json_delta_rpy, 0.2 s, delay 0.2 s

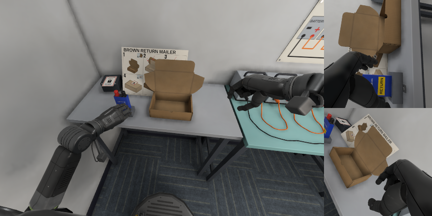R 404 -206 274, 23 16 -96, 79 54 28, 20, tips 15 22 124, 15 72 125, 6 44 74, -10 40 66, -21 39 60. L 421 258 99, 68 26 -69, -56 79 -25, 96, tips 15 12 123, 21 -106 124, 4 -106 125, -13 -107 122, -28 -104 102. Base. Camera 78 8 562, 68 8 -73, 11 -99 0

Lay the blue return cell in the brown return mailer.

{"left": {"position": {"x": 17.5, "y": -7.1, "z": 6.4}, "rotation": {"roll": 3.9, "pitch": -4.8, "yaw": -3.8}}}
